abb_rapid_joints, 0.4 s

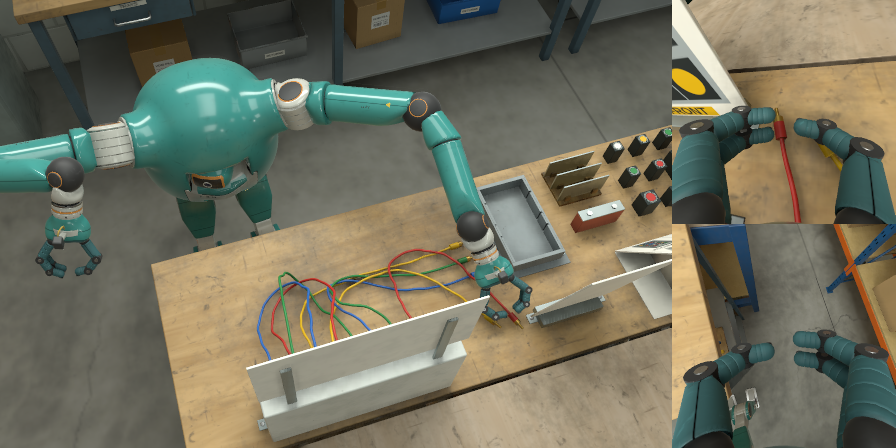R joints 163 111 -96 137 -87 105 -25, 396 -369 1099, 49 -30 -82, -27 -95 18, 18, tips 0 -18 129, 12 17 131, -12 17 130. L joints 121 87 -116 71 -102 20 -63, 731 564 937, 80 19 -57, 6 -97 -23, 18, tips 0 18 130, 12 -16 130, -12 -17 131. Torso joints 385. Base. Camera 1156 -19 2390, -47 16 -87, 31 95 0
T_ROB_R: MoveAbsJ [162.8,110.8,-95.8,137.0,-87.1,104.8,-24.9], vmax, fine, tool0;
T_ROB_R: g_MoveTo 18.3;
T_ROB_R: Set_thumb [0.0,-18.2,129.4];
T_ROB_R: Set_index [11.5,16.8,130.7];
T_ROB_R: Set_middle [-11.5,17.4,130.5];
T_ROB_L: MoveAbsJ [120.7,86.9,-116.2,70.6,-101.6,19.5,-62.7], vmax, fine, tool0;
T_ROB_L: g_MoveTo 18.2;
T_ROB_L: Set_thumb [0.0,18.5,129.8];
T_ROB_L: Set_index [11.5,-16.4,130.2];
T_ROB_L: Set_middle [-11.5,-17.3,130.6];
Set_torso [384.9];
Set_base [0.0,0.0,0.0];

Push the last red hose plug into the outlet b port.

T_ROB_R: MoveAbsJ [162.9,110.9,-95.8,137.1,-87.0,104.8,-24.8], vmax, fine, tool0;
T_ROB_R: g_MoveTo 18.8;
T_ROB_R: Set_thumb [0.0,-18.3,129.6];
T_ROB_R: Set_index [11.5,16.8,130.3];
T_ROB_R: Set_middle [-11.5,17.2,130.3];
T_ROB_L: MoveAbsJ [120.5,89.7,-116.0,75.2,-110.3,20.3,-54.5], vmax, fine, tool0;
T_ROB_L: g_MoveTo 22.4;
T_ROB_L: Set_thumb [0.0,20.5,128.8];
T_ROB_L: Set_index [11.5,-19.4,130.2];
T_ROB_L: Set_middle [-11.5,-19.3,130.5];
